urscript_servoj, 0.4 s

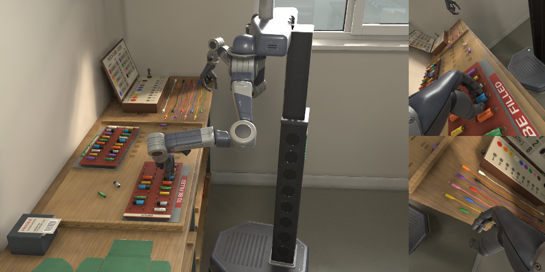R joints 71 26 -42 108 26 -115 -16, 343 -378 135, -43 0 -90, 90 0 -43, 20, tips 15 30 124, 24 64 125, 6 64 125, -10 40 66, -21 39 59. L joints 96 54 -88 76 94 -91 -102, 330 410 53, 0 -4 -100, -16 99 -4, 17, tips 15 -29 125, 24 -61 126, 7 -61 125, -10 -41 59, -21 -41 53. Torso joints 682. Base. Camera -183 1812 965, 23 -87 -44, -97 -25 -1
servoj([1.2392, 0.4618, -0.7375, 1.8914, 0.4565, -2.0118, -0.2869]) # right
rq_move(202) # right
set_thumb([0.015, 0.030, 0.124]) # right
set_index([0.024, 0.064, 0.125]) # right
set_middle([0.006, 0.064, 0.125]) # right
set_ring([-0.010, 0.040, 0.066]) # right
set_little([-0.021, 0.039, 0.059]) # right
servoj([1.6721, 0.9510, -1.5292, 1.3180, 1.6360, -1.5927, -1.7741]) # left
rq_move(209) # left
set_thumb([0.015, -0.029, 0.125]) # left
set_index([0.024, -0.061, 0.126]) # left
set_middle([0.007, -0.061, 0.125]) # left
set_ring([-0.010, -0.041, 0.059]) # left
set_little([-0.021, -0.041, 0.053]) # left
set_torso([0.682])
set_base([0.000, 0.000, 0.0000])

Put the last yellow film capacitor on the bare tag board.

set_thumb([0.015, 0.029, 0.124]) # right
set_index([0.024, 0.065, 0.125]) # right
set_middle([0.006, 0.065, 0.126]) # right
servoj([1.6718, 0.9521, -1.5283, 1.3165, 1.6367, -1.5939, -1.7753]) # left
rq_move(197) # left
set_thumb([0.015, -0.028, 0.125]) # left
set_index([0.024, -0.065, 0.126]) # left
set_middle([0.007, -0.065, 0.126]) # left
set_ring([-0.010, -0.039, 0.063]) # left
set_little([-0.021, -0.041, 0.056]) # left
set_base([0.000, 0.000, -0.0001])
